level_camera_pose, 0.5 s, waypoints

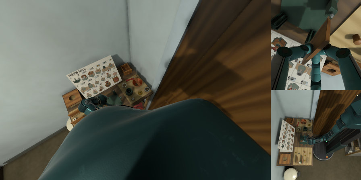R -279 735 262, -19 94 28, -82 0 -57, 3, tips 0 -15 152, 6 4 149, -6 4 149. Base. Camera 1686, 0 89 45, 100 0 0
R430684315481594528418500443003t500500500i500500500m500500500 B500500500

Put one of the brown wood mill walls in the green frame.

R430686315477592532418500443007t500532477i490481488m507482490
